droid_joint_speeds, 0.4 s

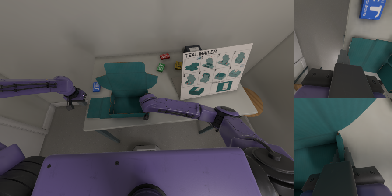R joints 44 26 101 111 -130 -106 112, 456 -20 28, 54 0 -84, 0 -100 0, 14. L joints 129 54 12 107 -62 -49 43, 440 383 35, 0 0 -100, 0 -100 0, 0. Torso joints 778. Base. Head -2 61. Camera 114 -3 676, 48 -2 -88, -4 -100 0

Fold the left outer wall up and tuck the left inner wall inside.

[0.00, 0.00, 0.00, 0.00, 0.00, 0.00, 0.00, 0.91, -0.18, -0.08, 0.04, -0.03, -0.10, 0.16, 0.05, 1.00, 0.000, 0.000, 0.000, 0.000, 0.00, 0.00]
